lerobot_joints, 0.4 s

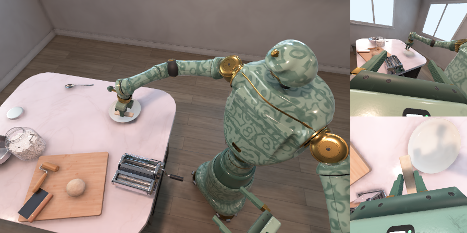R joints 56 56 -42 79 94 -114 -83, 525 -489 140, 17 -15 -97, -75 -67 -3, 28. L joints 46 54 -20 104 -66 74 -73, 454 192 400, 14 -99 -7, -99 -14 -2, 110. Torso joints 430. Camera 669 208 1017, -34 -48 -81, -83 55 2
{"right_j1.pos": 56.3, "right_j2.pos": 56.4, "right_j3.pos": -42.1, "right_j4.pos": 79.1, "right_j5.pos": 94.2, "right_j6.pos": -113.5, "right_j7.pos": -83.4, "right_grip.pos": 26, "left_j1.pos": 45.8, "left_j2.pos": 54.4, "left_j3.pos": -20.1, "left_j4.pos": 104.4, "left_j5.pos": -65.9, "left_j6.pos": 73.8, "left_j7.pos": -73.3, "left_grip.pos": 100, "t1.pos": 429.8}

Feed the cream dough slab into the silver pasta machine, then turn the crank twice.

{"right_j1.pos": 65.1, "right_j2.pos": 46.0, "right_j3.pos": -48.7, "right_j4.pos": 79.2, "right_j5.pos": 100.0, "right_j6.pos": -125.4, "right_j7.pos": -65.6, "right_grip.pos": 25, "left_j1.pos": 45.7, "left_j2.pos": 54.4, "left_j3.pos": -20.1, "left_j4.pos": 104.4, "left_j5.pos": -65.8, "left_j6.pos": 73.8, "left_j7.pos": -73.3, "left_grip.pos": 100, "t1.pos": 429.8}
